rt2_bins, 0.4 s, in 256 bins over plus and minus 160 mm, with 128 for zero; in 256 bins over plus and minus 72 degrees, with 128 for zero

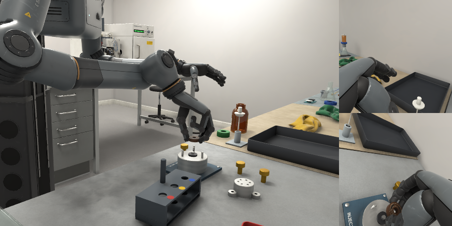R 444 -192 102, 0 0 -100, 100 -2 0, 21, tips 16 29 123, 25 66 124, 6 67 124, -13 42 57. L 541 152 216, 43 -64 -64, -90 -29 -32, 96, tips 17 13 122, 29 -106 123, 6 -107 125, -18 -107 121. Base. Camera 342 -971 337, 4 98 -21, 100 -3 4

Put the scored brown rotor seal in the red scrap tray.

0 128 128 135 128 125 127 238 128 128 128 128 128 128 128 128 128 128 128 128 128 128 128 128 128 128 0 128 128 128 128 128 128 128 128 128 128 128 128 128 128 128
